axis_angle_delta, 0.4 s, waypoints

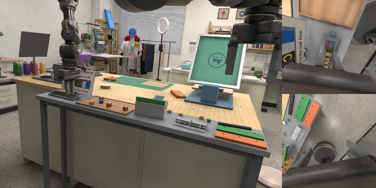R 585 -240 247, 0 0 -100, 0 -100 0, 110. L 193 463 33, 0 0 -100, -73 -68 -1, 20. Base. Camera 152 -589 295, 38 89 -24, 93 -37 8

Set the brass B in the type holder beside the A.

left position: -0.2 0.1 -0.1; rotation: -1.00 0.02 0.00 0.5; gripper: 3.4
base: 0.0 0.0 0.0
